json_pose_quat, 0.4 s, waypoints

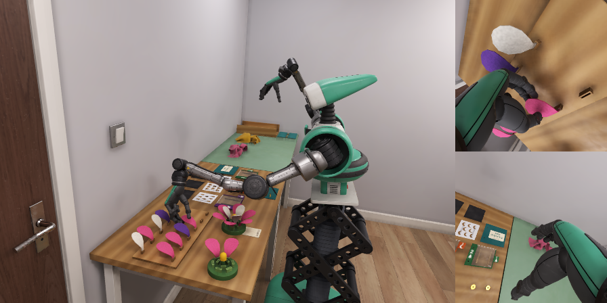R 353 -358 481, 1 0 -100, 96 -29 1, 96, tips 15 -12 123, 21 106 124, 4 106 125, -13 107 122, -28 104 102. L 558 354 57, -65 38 -65, -74 -14 66, 24, tips 15 -27 125, 24 -66 125, 6 -66 126, -10 -40 66, -22 -39 59. Base. Camera 111 1362 695, 25 -92 -30, -96 -28 5
{"right": {"position": [0.353, -0.358, 0.481], "rotation": [0.001, 0.805, 0.594, 0.003], "gripper": 0.096, "thumb": [0.015, -0.012, 0.123], "index": [0.021, 0.106, 0.124], "middle": [0.004, 0.106, 0.125], "ring": [-0.013, 0.107, 0.122], "little": [-0.028, 0.104, 0.102]}, "left": {"position": [0.558, 0.354, 0.057], "rotation": [0.109, 0.638, -0.648, -0.401], "gripper": 0.024, "thumb": [0.015, -0.027, 0.125], "index": [0.024, -0.066, 0.125], "middle": [0.006, -0.066, 0.126], "ring": [-0.010, -0.040, 0.066], "little": [-0.022, -0.039, 0.059]}, "base": [0.000, 0.000, 0.000]}

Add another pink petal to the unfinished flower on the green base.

{"right": {"position": [0.352, -0.357, 0.481]}, "left": {"position": [0.532, 0.354, 0.053], "rotation": [0.139, 0.618, -0.642, -0.432], "ring": [-0.010, -0.040, 0.065], "little": [-0.021, -0.039, 0.059]}}
